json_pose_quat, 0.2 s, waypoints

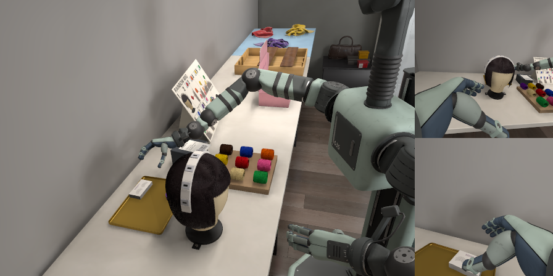R 730 -241 116, 55 59 -59, 83 -48 29, 68, tips 13 -1 104, 18 80 106, 3 80 105, -11 80 102. L 338 284 229, -8 -83 -56, -98 17 -11, 81, tips 13 10 103, 18 -89 104, 3 -90 105, -11 -90 102. Base. Camera 580 739 769, -6 -86 -51, -99 12 -8
{"right": {"position": [0.730, -0.241, 0.116], "rotation": [0.103, -0.739, -0.499, -0.440], "gripper": 0.068, "thumb": [0.013, -0.001, 0.104], "index": [0.018, 0.080, 0.106], "middle": [0.003, 0.080, 0.105], "ring": [-0.011, 0.080, 0.102]}, "left": {"position": [0.338, 0.284, 0.229], "rotation": [0.328, 0.550, -0.690, 0.338], "gripper": 0.081, "thumb": [0.013, 0.010, 0.103], "index": [0.018, -0.089, 0.104], "middle": [0.003, -0.090, 0.105], "ring": [-0.011, -0.090, 0.102]}, "base": [0.000, 0.000, 0.000]}

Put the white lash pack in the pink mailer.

{"right": {"position": [0.748, -0.243, 0.112], "rotation": [0.089, -0.750, -0.482, -0.444], "gripper": 0.069, "ring": [-0.011, 0.081, 0.102]}, "left": {"rotation": [0.329, 0.549, -0.690, 0.338], "middle": [0.003, -0.089, 0.105]}}
